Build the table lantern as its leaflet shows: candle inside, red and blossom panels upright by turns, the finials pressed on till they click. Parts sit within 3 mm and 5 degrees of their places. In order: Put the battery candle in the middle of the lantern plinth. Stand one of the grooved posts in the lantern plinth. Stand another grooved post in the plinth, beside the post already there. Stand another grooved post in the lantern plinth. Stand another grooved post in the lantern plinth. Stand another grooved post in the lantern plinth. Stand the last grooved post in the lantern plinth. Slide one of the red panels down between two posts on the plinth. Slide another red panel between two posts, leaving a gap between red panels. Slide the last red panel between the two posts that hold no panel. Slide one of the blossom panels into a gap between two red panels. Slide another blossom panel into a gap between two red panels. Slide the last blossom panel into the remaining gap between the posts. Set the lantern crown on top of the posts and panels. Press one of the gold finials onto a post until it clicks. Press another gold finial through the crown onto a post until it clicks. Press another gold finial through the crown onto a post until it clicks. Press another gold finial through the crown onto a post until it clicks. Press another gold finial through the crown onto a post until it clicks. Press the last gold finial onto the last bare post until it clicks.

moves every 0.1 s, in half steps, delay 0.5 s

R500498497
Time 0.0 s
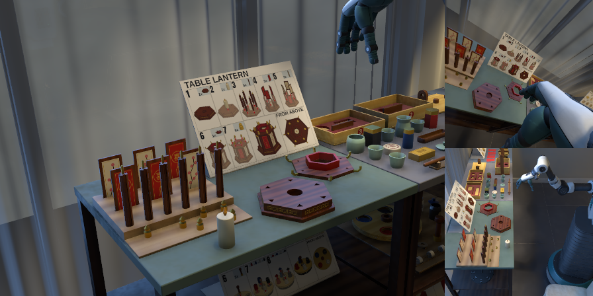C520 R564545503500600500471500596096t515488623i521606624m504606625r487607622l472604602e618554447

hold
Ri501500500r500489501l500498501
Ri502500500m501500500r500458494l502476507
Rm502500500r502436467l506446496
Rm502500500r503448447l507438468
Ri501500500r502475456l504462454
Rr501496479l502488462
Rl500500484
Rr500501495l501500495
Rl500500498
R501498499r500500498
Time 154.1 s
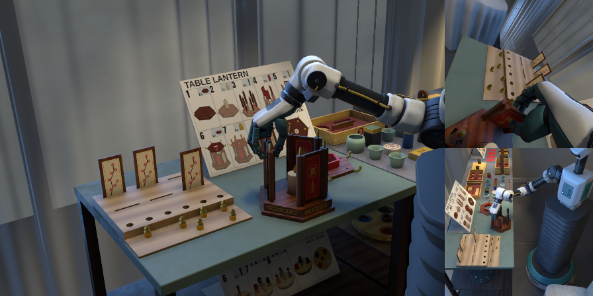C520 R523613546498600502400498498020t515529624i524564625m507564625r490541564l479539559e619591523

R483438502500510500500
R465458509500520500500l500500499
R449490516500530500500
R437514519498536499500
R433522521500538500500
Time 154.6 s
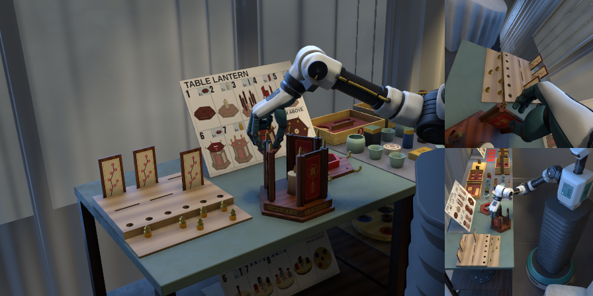C520 R523603546499600501400499499020t515529624i524564625m507564625r490541566l479539561e617587527

R433518521501540498500
R437516522501540498500
R437512522502540501500
R437510522502540501500
R436508521503540500500
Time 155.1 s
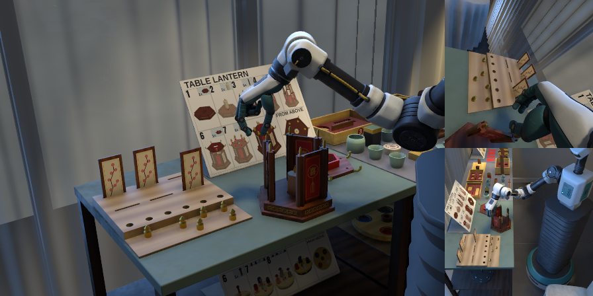C520 R512600550499600500402499520020t515529624i524564625m507564625r490541566l479539560e597592517

R437508519503538500500
R436510521503540500500
R437510522502540501500
R437510522502538501500
R440510522502536501500
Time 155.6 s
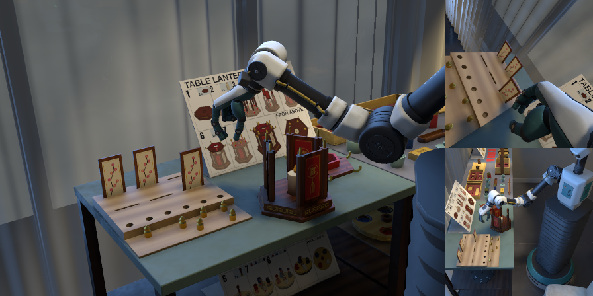C520 R496604556500600500414500551020t515529624i524564625m507564625r490541566l479539560e577589505

R448512518503532500500
R460516512502526501500
R478516506502516501500
hold
hold
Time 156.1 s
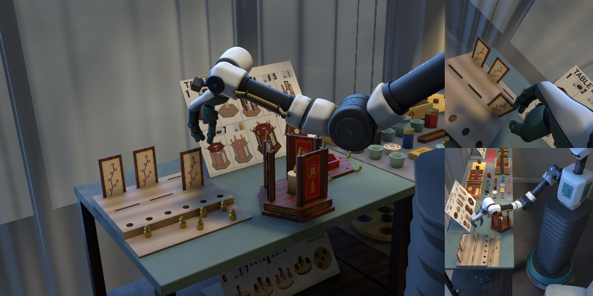C520 R480607561500600500435500576020t515529624i524564625m507564625r490541566l479539560e560576501

hold
hold
hold
hold
hold
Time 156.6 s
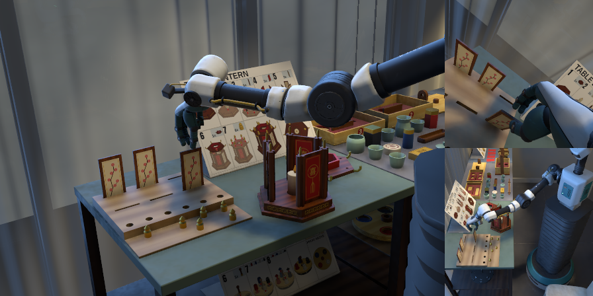C520 R473610564500600500448500585020t515529624i524564625m507564625r490541566l479539560e554567500

R504496495
hold
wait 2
R504510498
R504524498
R504536498
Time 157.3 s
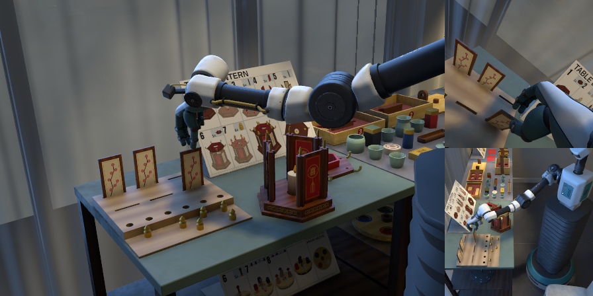C520 R473610564500600500448500585020t515529624i524564625m507564625r490541566l479539560e554568500

R501534498500500500500
R500528497
R501518496
R502508497
hold
hold
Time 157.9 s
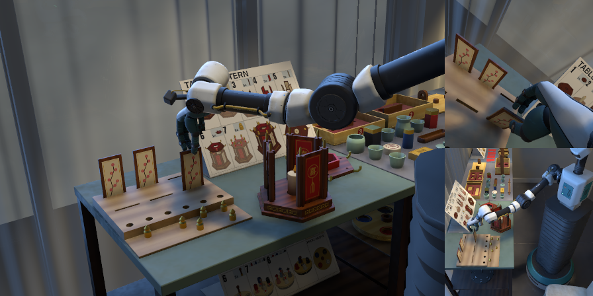C520 R473616564500600500448500585020t515529624i524564625m507564625r490541566l479539560e554568500

hold
hold
hold
Rt500505500i500495500m500495500
hold
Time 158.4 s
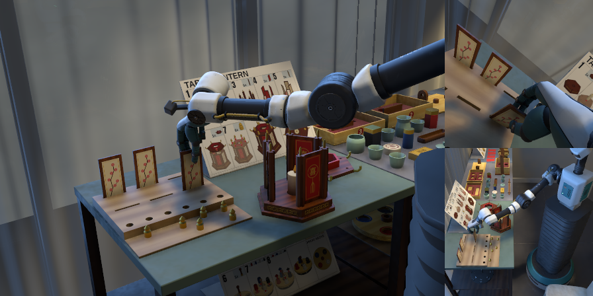C520 R473620564500600500448500585020t515529624i524564625m507564625r490541566l479539560e554568500

Rt500505500i500495500m500495500
Rt500505500i500495500m500494500
Rt500504500i500495500m500495500
Rt500505500i500494500m500494500
Rt500505500i500494500m500494500
Rt500502499i500499499m499498499
Rt500505498i499499499r500500498l500501498
Rr500500497l501500497
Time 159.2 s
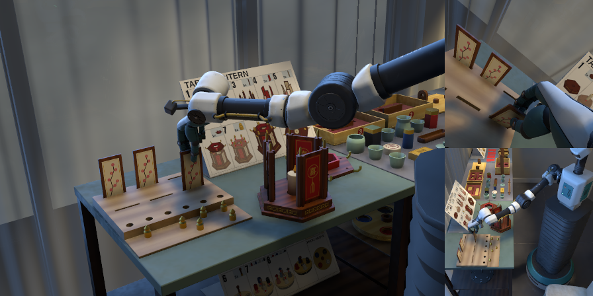C520 R473620564500600500448500585007t515536625i524558626m507557626r490541566l479539560e554568500

R502486497t501507498i499497499m500497499l501500497
R502468497m500496499r500500497l501500497
R502454497
R502450497
R502460497
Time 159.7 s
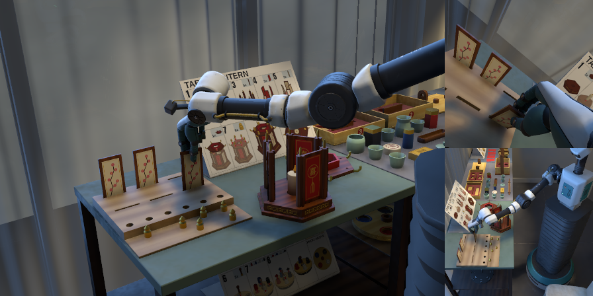C520 R473620564500600500448500585002t515537624i524555625m506554626r490541564l478539559e554568500

R502476497
hold
hold
R508492493500492500500
R516486489500484500500
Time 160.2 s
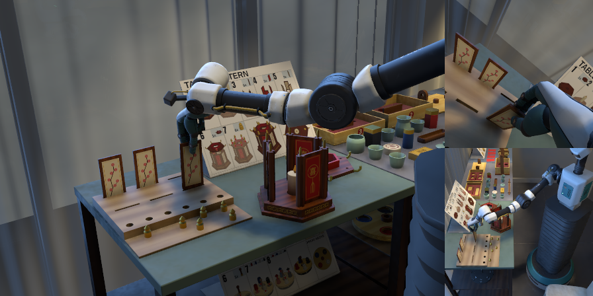C520 R473612564500600500448500585002t515538624i523554625m506554626r491541561l479539555e554568500

R528480484500474500500
R534474479500468500500
R538472477500462500500
R538470477500460500500
R538472477499460502500
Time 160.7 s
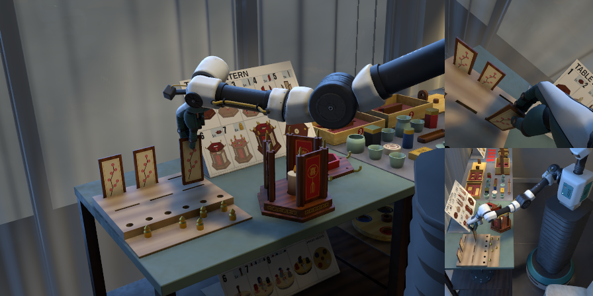C520 R474611564500600500445500583002t515538624i523554625m506554626r491541561l479539555e556571500

R537472475499460502500
R538472474499460502500
R537470473500460500500t500506498m500496498l500501499
R533472467500460500500
R531472463500460500500
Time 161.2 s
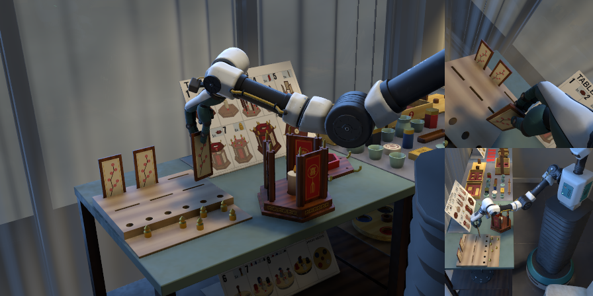C520 R483604559499600500421499561002t515538624i523554625m506554626r491541561l479539555e566582502

R531472461499460502500
R529470459499460502500
R528470458499460502500
R526472454500460500500
R526472454500462500500
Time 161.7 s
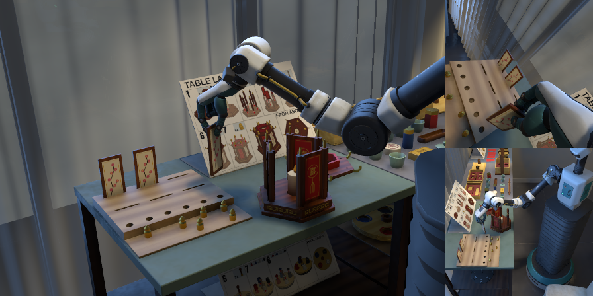C520 R491599553499600501406498534002t515538624i523554625m506554626r491541561l479540555e575586507

R524472453499462502500
R526472454499460502500
R526472454498460499500
R527470455498460499500
R528470461499462502500
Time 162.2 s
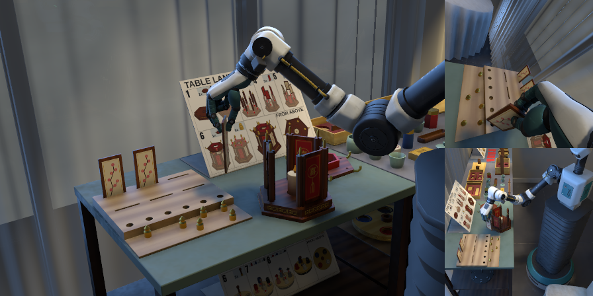C520 R498592542497600501400497498002t515538624i523554625m506553626r491541561l479540555e581588512

R533470467499460502500
R537470473500460500500
R541468484500460500500
R545470492497462500500
R551468499497462500500
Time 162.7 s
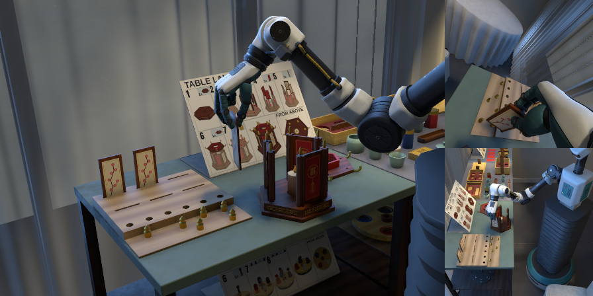C520 R504587532497600500405497468002t515538624i523554625m506553626r491541561l479540555e585587516

R553468506500462500500
R557466511500460500500
R556466513499460502500
R556468513497462500500
R553474511500464500500
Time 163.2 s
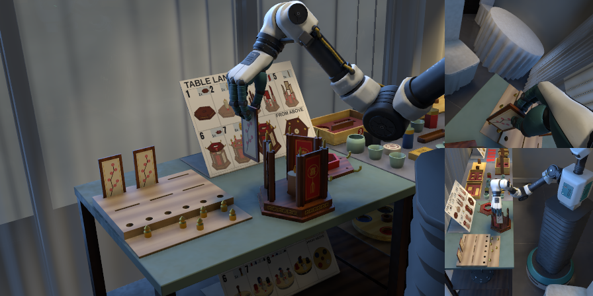C520 R515580528496600499424496436002t515538624i523554625m506553626r491541561l479540555e592581526

R541490509500472500500
R526504505500482500500
R513508500498492499500
R504502498
R500498497
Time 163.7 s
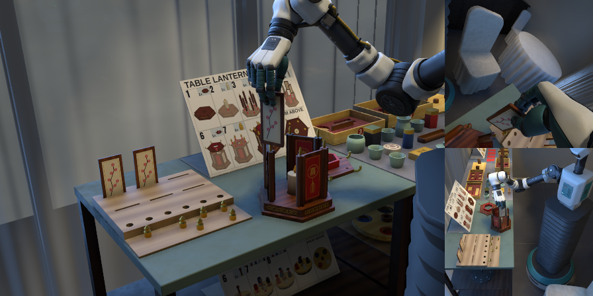C520 R528573531496600498449496414002t515538624i523554625m506553626r491541561l479540555e602571538

hold
hold
hold
R502508497500498500500t499505499
R502520497498496499500
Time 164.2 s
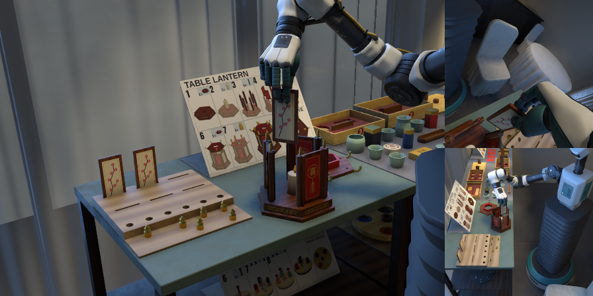C520 R532574532496600497456496410002t515538624i523554625m506553626r491541561l479540555e605569539

R502528497
R501526498
R501516498
hold
hold
hold
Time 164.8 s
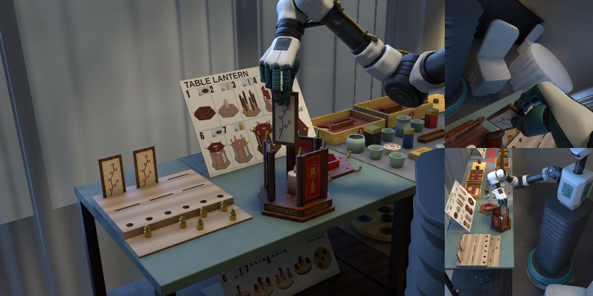C520 R532578532497600496458495409002t514537625i523554625m506553626r491541561l479540555e605571538

hold
R500496497
hold
R498496496
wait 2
Rt500506498i500498500
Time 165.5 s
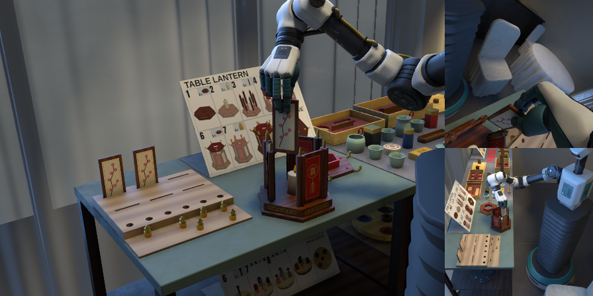C520 R532580532497600496458495410002t514537625i523554625m506553626r491541561l479540555e606572538

hold
R501496498503500500500
R501496496506504499500
R501496496506504499500
hold
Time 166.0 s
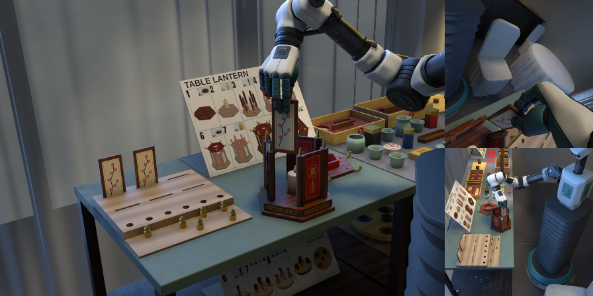C520 R532580532497600496458495410002t514537625i524554626m506553626r491541561l479540555e606572538

hold
hold
R500486497
R501476496
R501468496
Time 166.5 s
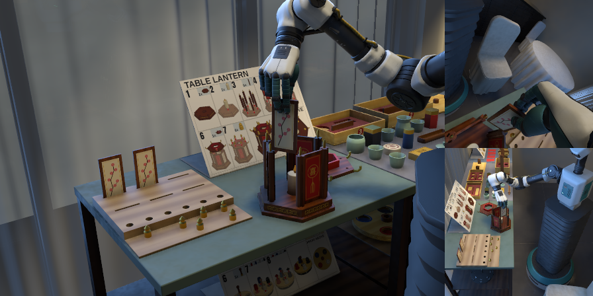C520 R532580532497600499456498410002t515537625i524554626m506553626r491541561l479540555e606572538

R501470498500500497500
R500478500495500496500
R498486499492500497500
R500494497494500498500
hold
hold
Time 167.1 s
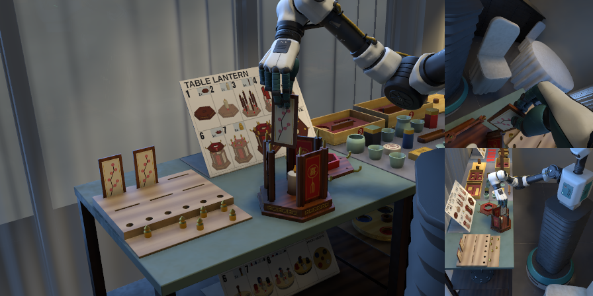C520 R532575532498600498456498410002t515537625i524554626m506553626r491541561l479540555e604571538

R501508496
R502520494t501506499
R504528495
R502524497
R501514498
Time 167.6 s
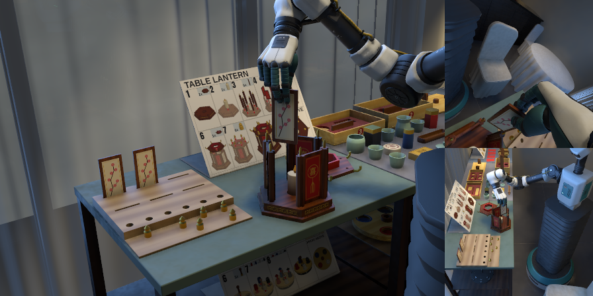C520 R532574532500600495456495410002t515537625i524554626m506553626r491541561l479540555e603570538

hold
hold
hold
R500496497502498497500
R498496499504496495500
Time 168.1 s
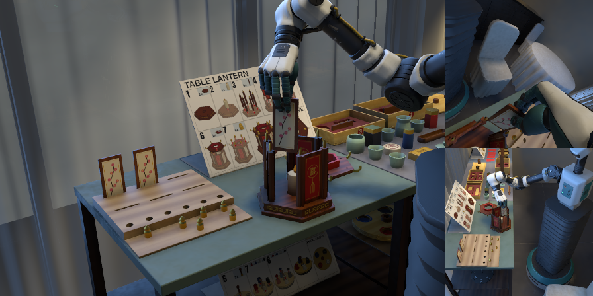C520 R532580532499600495456495410002t515537625i524554626m506553626r491541561l479540555e605572537

hold
hold
hold
R501502498
R501506498
R501506498
